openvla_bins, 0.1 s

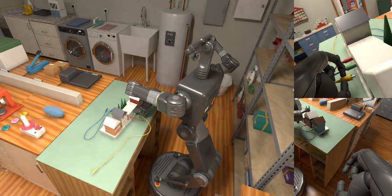R 452 -329 1588, -9 96 27, -99 -12 11, 8, tips 18 30 106, 18 64 108, 6 43 74, -10 40 66, -22 39 60. L -68 133 1370, -44 78 44, 41 -26 88, 1, tips 19 -35 107, 23 -55 108, 6 -46 63, -10 -44 56, -22 -42 51. Base. Camera 1865, 2 -78 -63

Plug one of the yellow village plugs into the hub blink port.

128 128 128 128 128 128 23 128 128 128 128 128 128 128 128 128 128 128 128 128 128 128 126 127 129 128 128 128 1 128 128 128 128 128 128 128 128 128 128 128 128 128 128 128 128 128 128
